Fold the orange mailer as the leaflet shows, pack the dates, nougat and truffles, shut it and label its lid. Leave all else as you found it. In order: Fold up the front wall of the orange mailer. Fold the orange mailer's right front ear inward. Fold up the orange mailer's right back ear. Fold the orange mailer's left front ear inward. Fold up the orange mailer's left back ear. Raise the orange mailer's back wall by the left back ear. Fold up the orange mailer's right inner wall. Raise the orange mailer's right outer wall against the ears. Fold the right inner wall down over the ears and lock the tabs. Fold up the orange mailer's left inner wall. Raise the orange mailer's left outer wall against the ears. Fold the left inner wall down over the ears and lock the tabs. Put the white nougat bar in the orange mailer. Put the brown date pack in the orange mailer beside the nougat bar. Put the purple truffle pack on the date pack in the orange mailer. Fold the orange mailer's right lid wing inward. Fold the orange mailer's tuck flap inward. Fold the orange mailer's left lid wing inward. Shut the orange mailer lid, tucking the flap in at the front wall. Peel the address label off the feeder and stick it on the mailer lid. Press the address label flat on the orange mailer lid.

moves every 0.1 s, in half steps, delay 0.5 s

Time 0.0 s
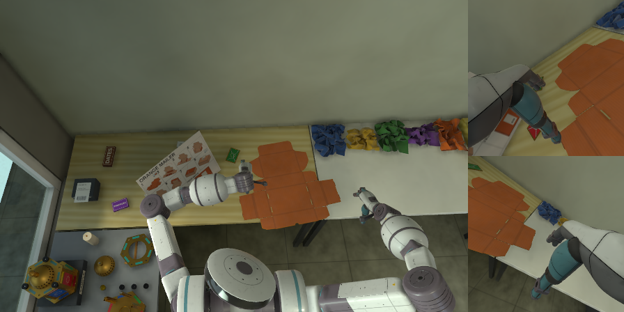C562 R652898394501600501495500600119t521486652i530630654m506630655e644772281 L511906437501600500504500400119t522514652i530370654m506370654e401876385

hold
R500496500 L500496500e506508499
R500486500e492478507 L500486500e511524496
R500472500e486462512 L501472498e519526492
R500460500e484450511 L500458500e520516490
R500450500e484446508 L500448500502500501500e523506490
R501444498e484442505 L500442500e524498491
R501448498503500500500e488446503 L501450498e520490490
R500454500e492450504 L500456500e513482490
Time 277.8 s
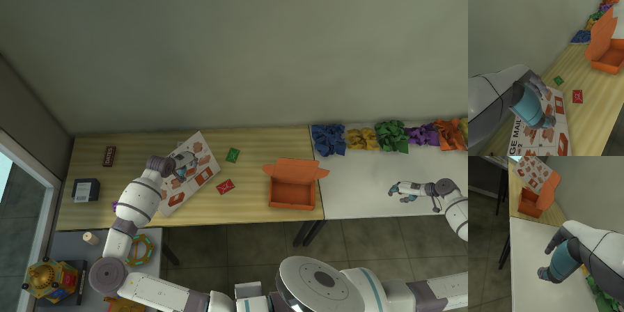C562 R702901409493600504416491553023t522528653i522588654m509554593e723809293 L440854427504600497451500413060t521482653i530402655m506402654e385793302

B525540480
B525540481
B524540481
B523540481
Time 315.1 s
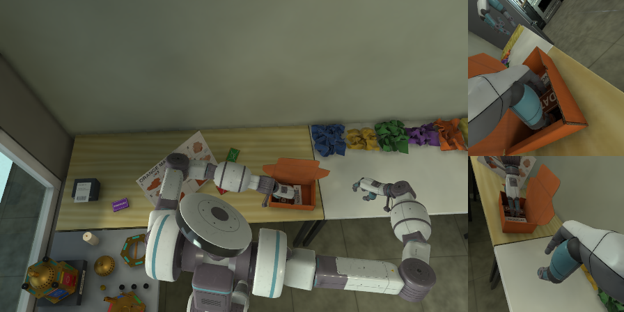C562 R658901413494600506431492572023t522528653i522588654m509554593e652809295 L563935424502597526400501506062t521482653i529401654m506398654e425864433

L499500502e504492505
L499482502e503482510
L500460500e500474513
L502444501i500502500
L497440500t500503500i499501499m500497500
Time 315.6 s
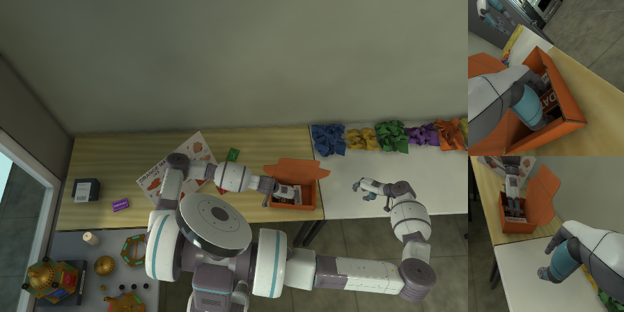C562 R658901413494600506431492572023t522528653i522588654m509554593e652809295 L563935424502597526400501506063t521483653i530399654m506400654e425864433

L490424500498498503500t500507500i499497499m500494500
L477406500494494505500t500508500i500494500m500492500e489440522
L460400503488490509500e478430523
L446406502486486512500i500498500e470432520
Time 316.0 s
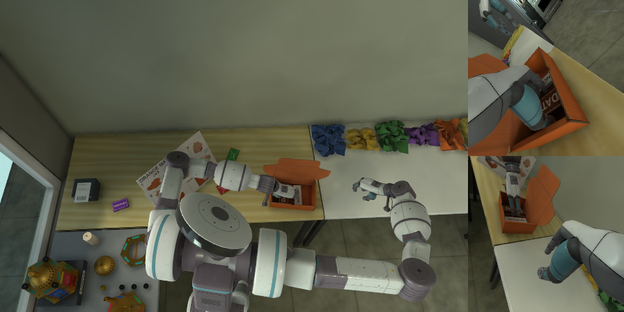C562 R658901414494600506431491572023t522528653i522588654m509554593e652809295 L563929424502597526400500506065t521484653i531396655m506400654e425860436

L436412502484484515500e465436517
L430414503481482516500e460438513
R500498500501500508500 L425420507481482516500e453440510
R500496500502500517500 L421424509482482514500
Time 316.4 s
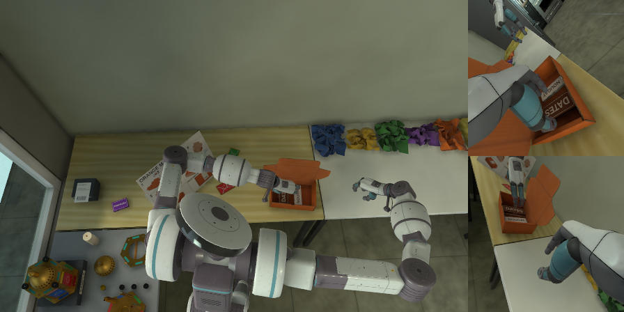C562 R658901414494600506431491572023t522528653i522588654m509554593e652809295 L560912424499597523400498503077t521490653i530393655m506393654e422849440

R500496500503500520500 L413434513486480512500
R500498500503500520500 L406444515488478509500
R500498500503500520500 L398458519491478506500e404470481
R500496500502500521500 L393466523493478502500e396474472
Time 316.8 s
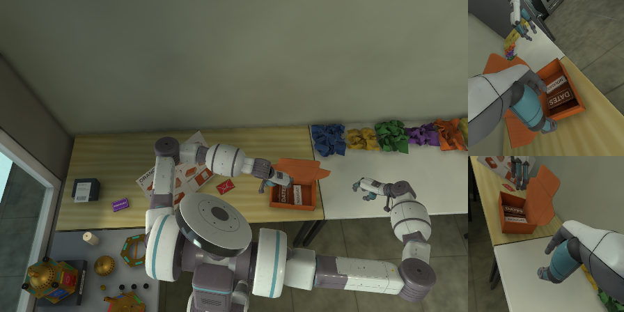C562 R658901413494600506432491572023t522528653i522588654m509554593e652809295 L546894424488599511401489493080t521492653i530392654m506392654e413836442

R500496500503500520500 L392470524494478501500e391478466
R498498499503500520500 L392476524494478501500e391484459
R501498498503500520500 L394476526494478501500e393484453
R501496498501500518500 L399476525496480499500e401482449
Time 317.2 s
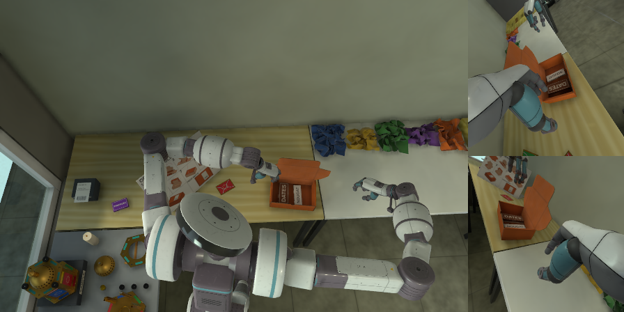C562 R658900413479598508433480572023t522528653i522588654m509554593e653812297 L527881426481598500404481481080t521492653i530392654m506392654e397829440

R498502499499500514500 L428484516497486500500
R499500502501500508500 L458490509499492502500
R502502501501500506500 L478494506499494502500
R503502500 L482496507499494502500
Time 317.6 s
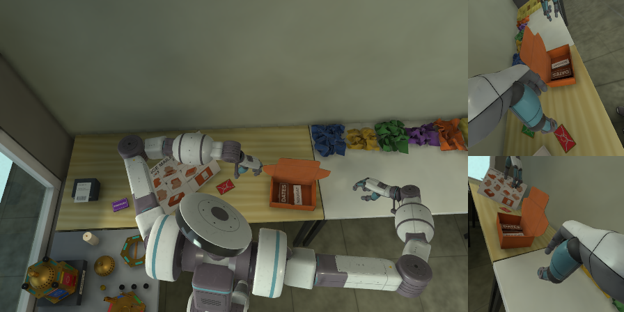C562 R657899413466593510437469571023t522528653i522588654m509554593e653815300 L505875431482598494408480466080t521492653i530392654m506392654e374825432

R500500500499500504500 L481496506
L476496505498496499500
R497500500500500503500 L476494505498496499500
R498500499501500506500e499510502 L476494505499496502500
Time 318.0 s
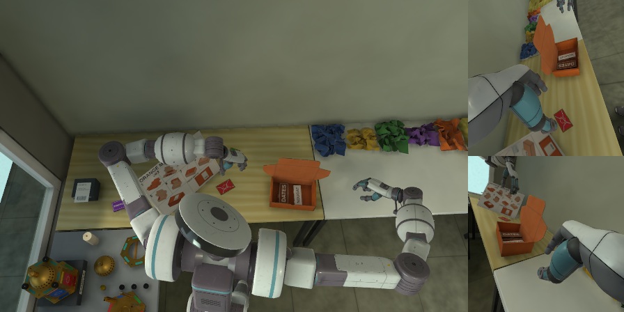C562 R656898413458590511440463571023t522528653i522588654m509554593e653817302 L492872434483598491411480459080t521492653i530392654m506392654e363823425

Re498516499 L479494504499496502500e481492488
R501504498501500506500 L472496507498494499500
R503498500501500508500e497526498 L456484512498490499500
R499510494500500513500 L439490512497488500500
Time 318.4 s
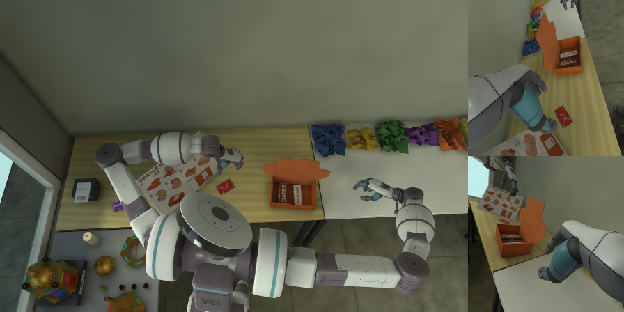C562 R656898413455589511441461571023t522528653i522588654m509554593e653817302 L487871435483598489413480456080t521492653i530392654m506392654e358823422

R500500497502502514500 L428482516498486499500
R501500498502500517500 L414480518498482499500
R498500499503500520500 L400478523496480499500
R500498500502500521500 L394476526496478499500e430478420
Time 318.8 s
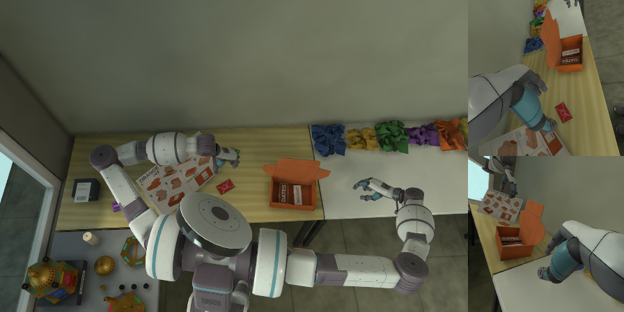C562 R656897414452587512442459571023t522528653i522588654m509554593e653820302 L482869436484598488414480452080t521492653i530392654m506392654e353821418

R500500497501500518500 L392476524496478499500e434478418
R500498500502500511500 L393474523496478499500e441480419
L393474523496478499500e448484419
L392474524497478500500e453484420
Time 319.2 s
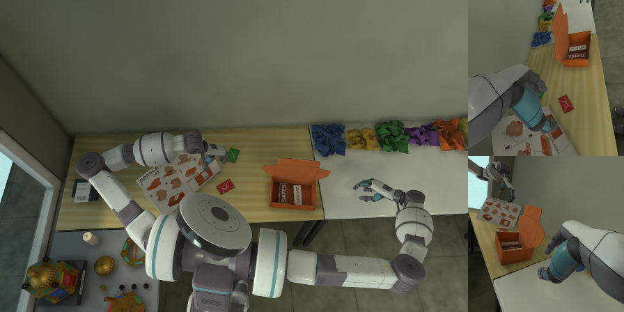C562 R656898413443581513447452570023t522528653i522588654m509554593e652829302 L466866439486598485420480443080t521492653i530392654m506392654e339819405

L392478524496478502500
L393480523494478501500
L393478523496478499500
L391488519497478500500
